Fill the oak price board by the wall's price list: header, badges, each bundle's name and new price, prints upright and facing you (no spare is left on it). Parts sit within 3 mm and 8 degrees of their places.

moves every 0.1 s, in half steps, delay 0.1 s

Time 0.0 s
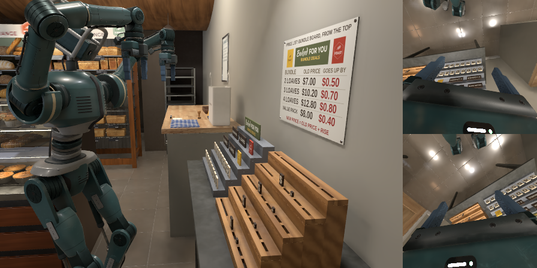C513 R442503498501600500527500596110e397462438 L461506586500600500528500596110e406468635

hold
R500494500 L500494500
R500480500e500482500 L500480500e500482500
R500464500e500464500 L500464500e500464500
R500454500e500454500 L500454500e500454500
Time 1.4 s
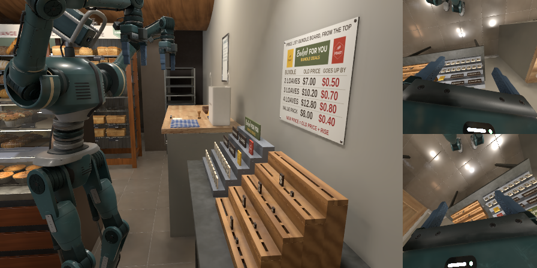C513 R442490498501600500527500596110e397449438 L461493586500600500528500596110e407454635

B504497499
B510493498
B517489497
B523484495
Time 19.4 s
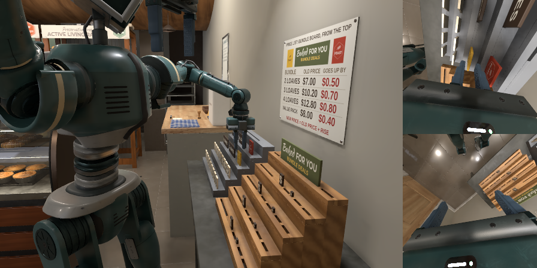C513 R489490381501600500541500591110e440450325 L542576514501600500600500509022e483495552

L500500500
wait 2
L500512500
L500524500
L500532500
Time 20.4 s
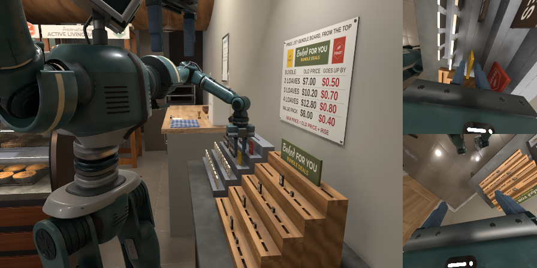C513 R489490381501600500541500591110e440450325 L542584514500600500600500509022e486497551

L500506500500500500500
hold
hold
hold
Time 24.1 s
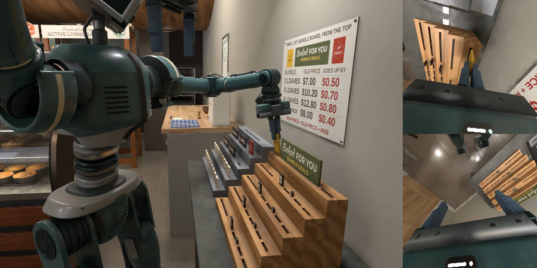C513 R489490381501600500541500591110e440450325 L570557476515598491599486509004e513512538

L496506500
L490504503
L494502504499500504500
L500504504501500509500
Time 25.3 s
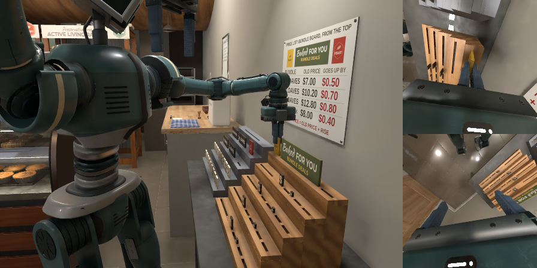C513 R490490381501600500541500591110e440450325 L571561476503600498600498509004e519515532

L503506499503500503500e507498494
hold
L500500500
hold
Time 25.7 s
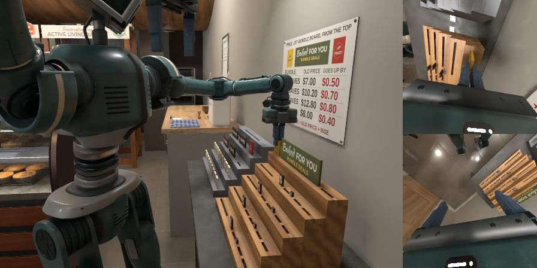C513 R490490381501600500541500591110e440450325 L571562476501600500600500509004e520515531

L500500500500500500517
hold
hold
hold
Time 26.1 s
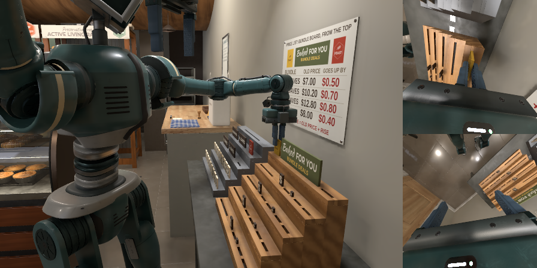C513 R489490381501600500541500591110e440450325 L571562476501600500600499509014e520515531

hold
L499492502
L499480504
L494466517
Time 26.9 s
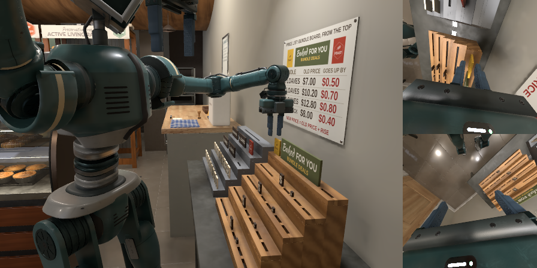C513 R489490381501600500541500591110e440450325 L568553482501600500600499509021e516511535

L459512596
L461528590
L466540583
L473546565
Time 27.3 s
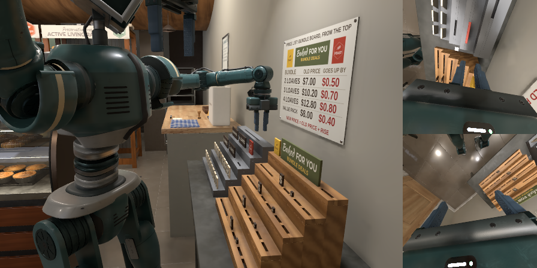C513 R489490381501600500541500591110e440450325 L560555503501600500600499509021e499504547

L481544549
L488534532
L493522519
L497510507
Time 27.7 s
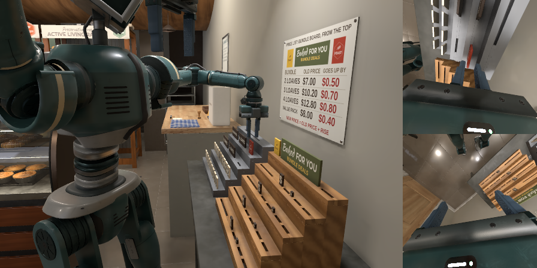C513 R489490381501600500541500591110e440450325 L555564514500600500600500509021e490500550

L499504502
hold
hold
hold
L498510499
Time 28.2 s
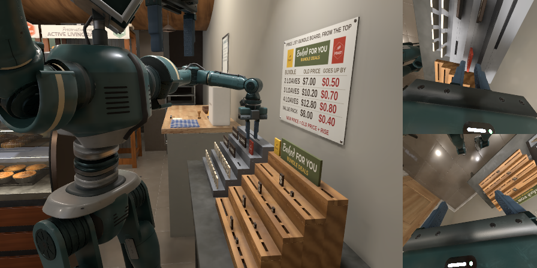C513 R489490381501600500541500591110e440450325 L555565515500600500600500509021e489500550

L499522497500498500500
L501532498
L502534501
L500526500
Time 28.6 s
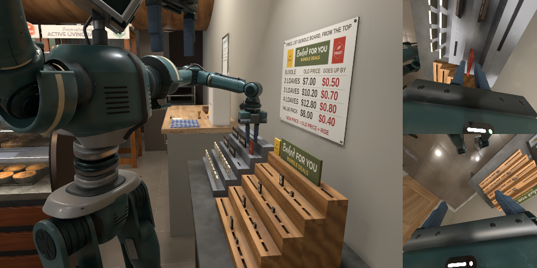C513 R489490381501600500541500591110e440450325 L555570515500600500600500510021e490500550

L500516500500500500478
L500508500
L500504500
L500502500
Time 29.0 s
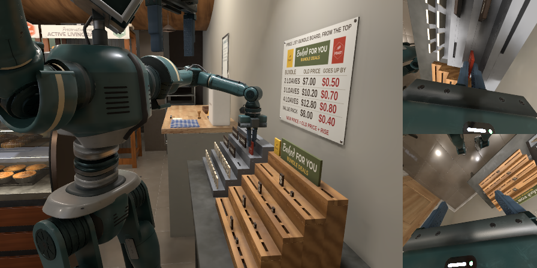C513 R489490381501600500541500591110e440450325 L555574515500600500600500510005e491500550

hold
hold
L500490500
L500476500
L500454494
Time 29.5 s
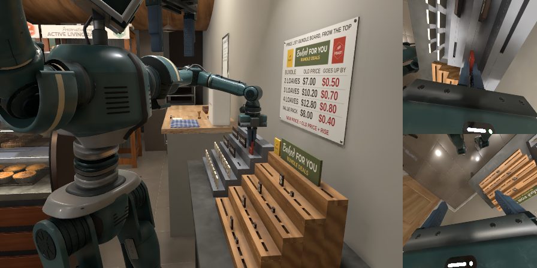C513 R489490381501600500541500591110e440450325 L555572515500600500600500510004e491500550

L502438484
L507436460
L512442434
L518450415
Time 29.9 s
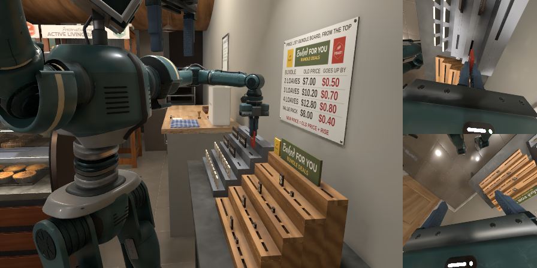C513 R489490381501600500541500591110e440450325 L556560509501600500600499510004e491501550

L519458405
L518462402
L517462399e581524450
L518464398e578518442
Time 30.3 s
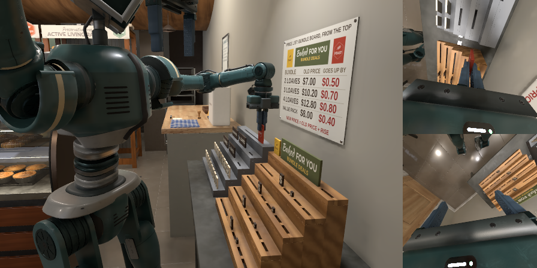C513 R489490381501600500541500591110e440450325 L560551488500600500600500510004e506508543

L520464396499500497500e577516433
L520470396497500497500e569518430
L520472396496500494500
L518474396496500494500e556498427
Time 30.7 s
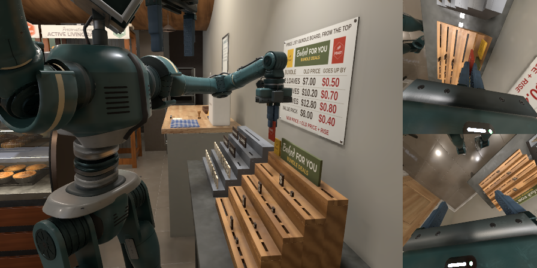C513 R489490381501600500541500591110e440450325 L564543466502600499600498510004e523511529

L519476394497500492500e549486427
Re497500503 L522478393495502492500e543476426
L522480393493502491500e539474425
L521480395493500491500e534480421
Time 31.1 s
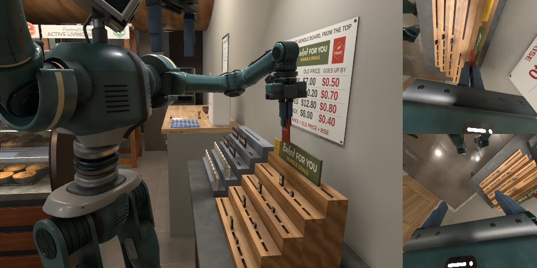C513 R489490381501600500541500591110e440449325 L568539443507600496599493509004e534509512

L521482395495500492500e531486413
L520488392495500492500e526490409
Re501498498 L520492392e518488408
L521494395496500494500
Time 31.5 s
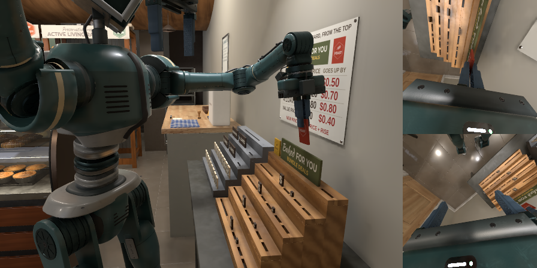C513 R489489381501600500541500591110e440449325 L573535420513599492599488510004e541505493

L520496396
L517506410
L513520428
L509544454
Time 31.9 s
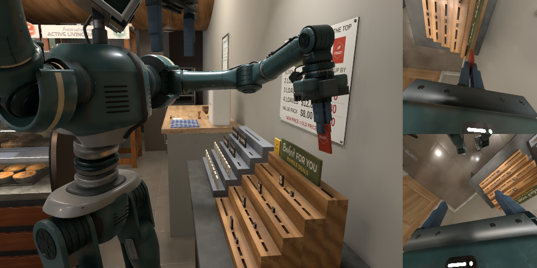C513 R489490381501600500541500591110e440449325 L577535399515599491599486510004e542503473

L507566477
L503572493498500499500
L501562498
L499544502
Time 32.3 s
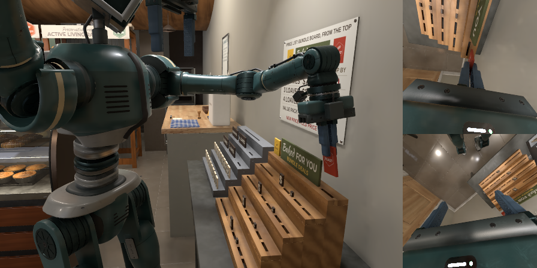C513 R490490381501600500541500591110e440449325 L578548394515598490598486510004e542509467

L499528502
hold
L500504500
hold
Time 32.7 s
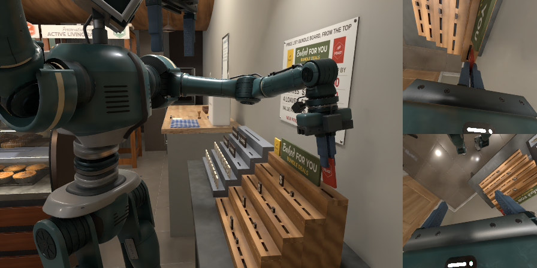C513 R489490381501600500541500591110e440449325 L578554394515598490598486510004e542512468

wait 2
L500502500
L500506500
L502510501
L501512503
L501512503500502500500
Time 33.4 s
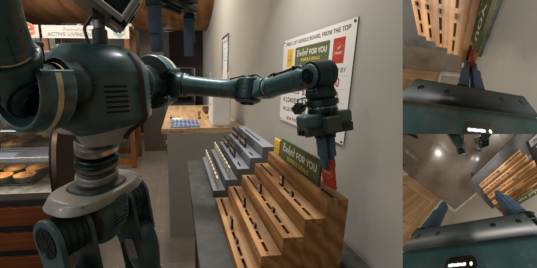C513 R489490381501600500541500591110e440449325 L578555394515598490598486510004e541513468

L500512500
L500510500
L500510500e502496501
L500510500
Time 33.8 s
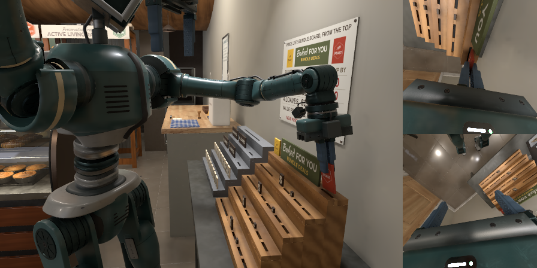C513 R489490381501600500541500591110e440449325 L578557395515598490599486509004e541514469

L497506501
L492504503
L492504503501500503500
L498504506502500507500
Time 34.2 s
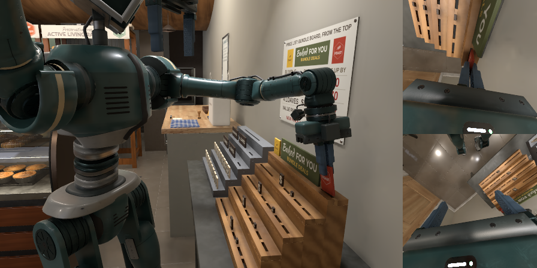C513 R489490381501600500541500591110e440450325 L577559395515598490599485509004e542514470

L501506503502500511500
L502508501506500513500
L503510499508498512500
L503512497511498511500
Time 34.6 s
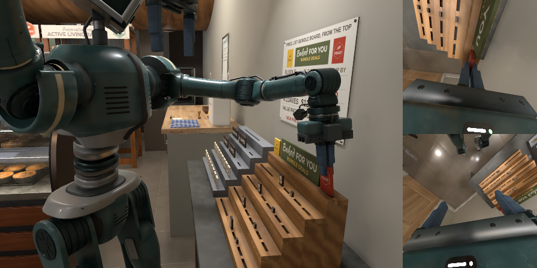C513 R489490381501600500541500591110e440450325 L578559395510599492599491509004e541514468

L503508497509500510500
L503506499507500509500
L503508499504500506500
L503510499505500504500
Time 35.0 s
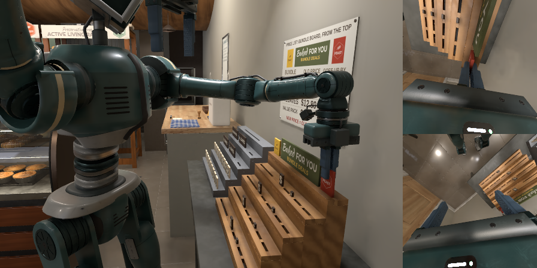C513 R489490381501600500541500591110e440450325 L578561394503600498600497509004e540513461

L503508499503500503500
hold
hold
hold
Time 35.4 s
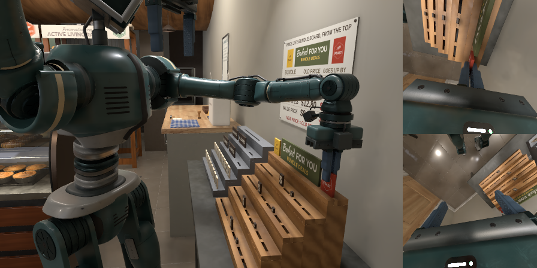C513 R489490381501600500541500591110e440450325 L579563394500600500600500509004e540513458

hold
L501502498500500500517
hold
hold
hold
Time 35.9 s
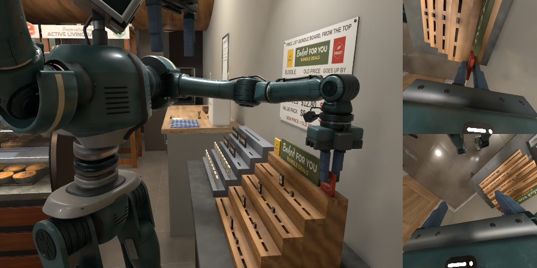C513 R489490381501600500541500591110e440450325 L579563394500600500600500509021e540513458

L500494500
L500484500
L501466503
L500448506
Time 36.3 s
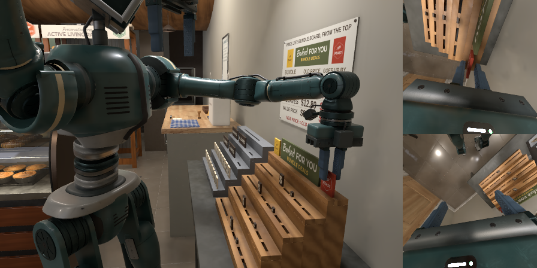C513 R489490381501600500541500591110e440450325 L579561394500600500600500509021e540513458

L495444519
L489456541
L484472565
L480488587
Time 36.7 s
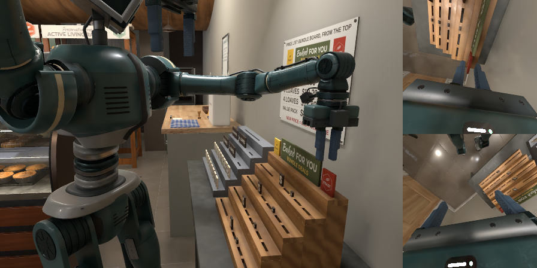C513 R489490381501600500541500591110e440450325 L577550400501600500600499509021e541509463

L475500600e503508610
L473504605
L473506605
L473508605
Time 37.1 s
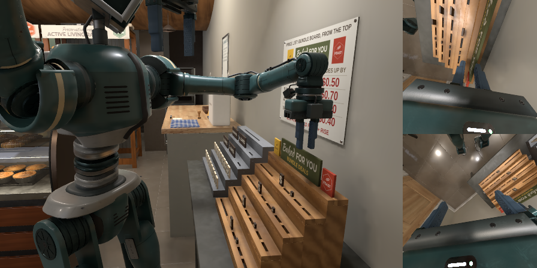C513 R489490381501600500541500591110e440449325 L572550421501600499600499509021e542510485

L473508605
L473510605
L473510603
L473512605
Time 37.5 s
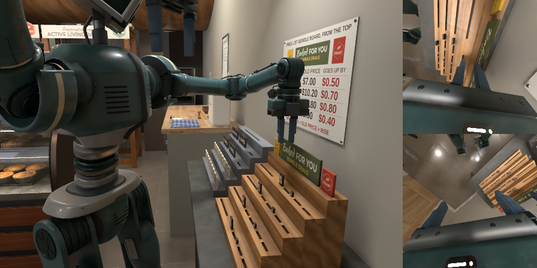C513 R489490381501600500541500591110e440450325 L566551444501600499600499509021e536513508

L473514603
L473516603
L475516604
L475516604
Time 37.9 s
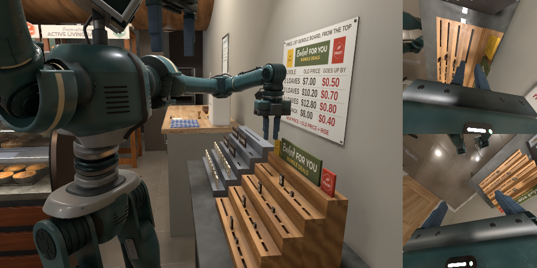C513 R489490381501600500541500591110e440450325 L560554466500600499600500509021e523512527

L473518603
L473520603
L474522601
L474522601
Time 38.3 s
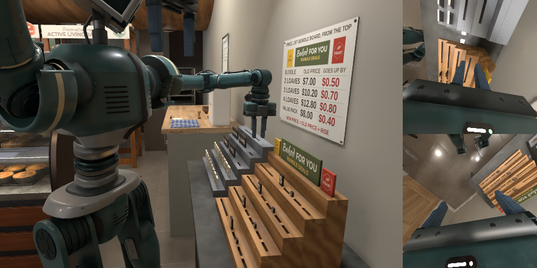C513 R489490381501600500541500591110e440450325 L555558489500600499600500509021e506507543

L474522601501500498500e417472537
L475524600e418476531
L475526600
L474528601
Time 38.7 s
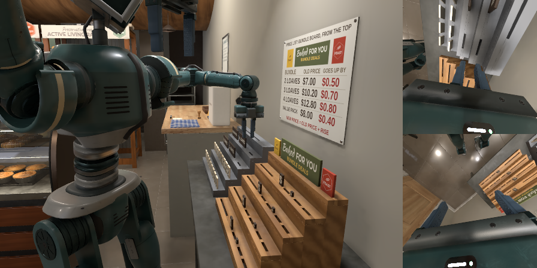C513 R489490381501600500541500591110e440450325 L549563510501600500600499509021e488501551

L474530601
L475530600
L476530598
L477530594e463492503
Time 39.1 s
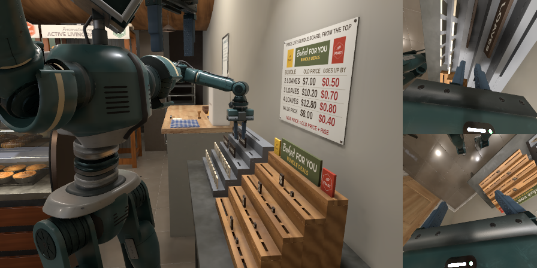C513 R489490381501600500541500591110e440450325 L544570532501600500600499509021e475496553

L479530582500500500500e471498502
L484528565e487504501
L489524545
L494518528
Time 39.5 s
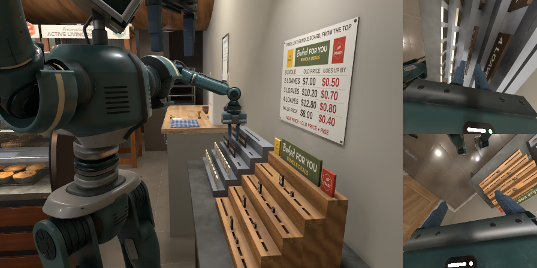C513 R489490381501600500541500591110e440450325 L539576548501600499600499509021e469495554

L497510514
L498504506
hold
L500500500
hold
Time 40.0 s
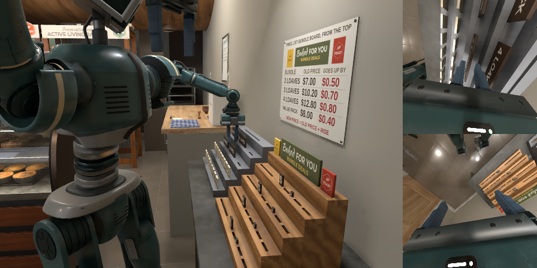C513 R489490381501600500541500591110e440450325 L539578551501600500600499509021e468495554

hold
L501508498
L501516498
L500522500
L500524500
L500520500
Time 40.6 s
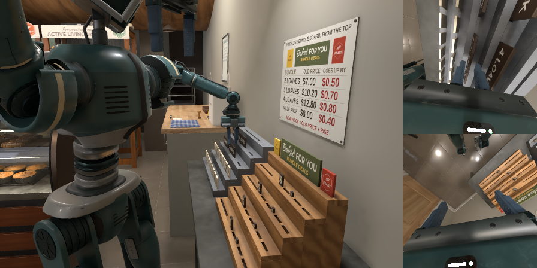C513 R489490381501600500541500591110e440450325 L539581551501600500600499509021e470496554

L500512500500500500478
L500506500
L500504500
hold
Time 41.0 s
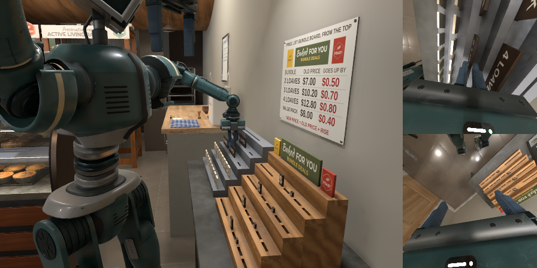C513 R489490381501600500541500591110e440450325 L539584551501600500600499509007e471496554

hold
L500490500
L501476498
L500456494
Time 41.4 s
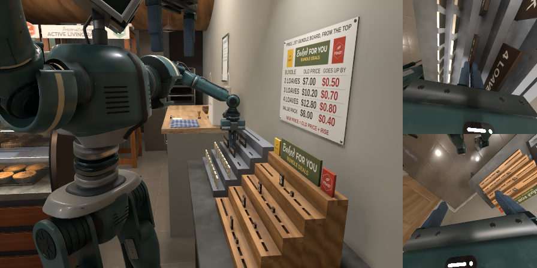C513 R489490381501600500541500591110e440450325 L539583551501600500600499509005e471496554

L502442484
L507442460
L515454433
L520466413
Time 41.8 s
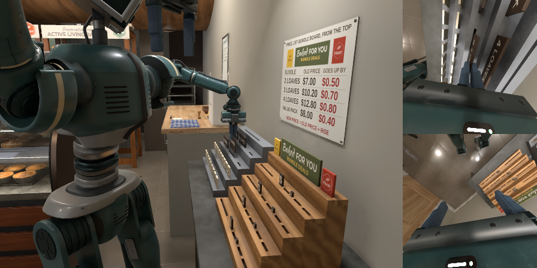C513 R489490381501600500541500591110e440450325 L539573547501600500600499509004e468494554

L523472402
L523476395e541518499
L523480393500500496500e546522496
L525482394497500490500e547522494
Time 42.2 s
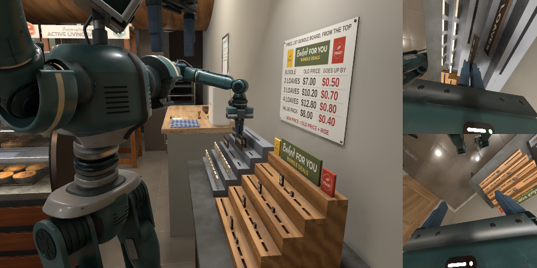C513 R489490381501600500541500591110e440450325 L544566526501600500600499509004e475496553

L525482394495500490500
L526484392494500487500
L526488392496500488500
L526490392495500490500
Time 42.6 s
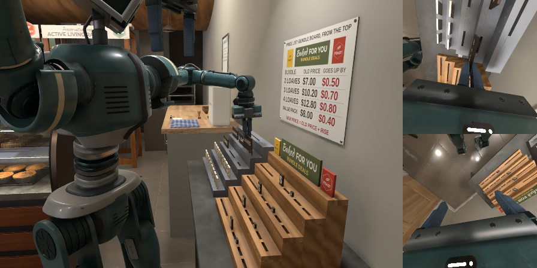C513 R489490381501600500541500591110e440450325 L550562503509600498599492509004e487501551

L523494393497500492500
L522496397498500495500
L522498403
L518506419
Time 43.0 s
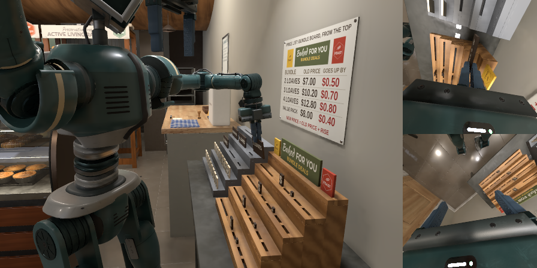C513 R489490381501600500541500591110e440450325 L555561480514599496599486510004e504507544

L513514437
L509516460
L503514480
L501508492
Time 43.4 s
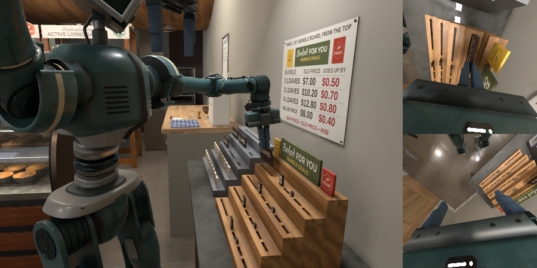C513 R490490381501600500541500591110e440450325 L558563466515599496599486510004e516512535

hold
hold
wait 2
L500502500
L500506500
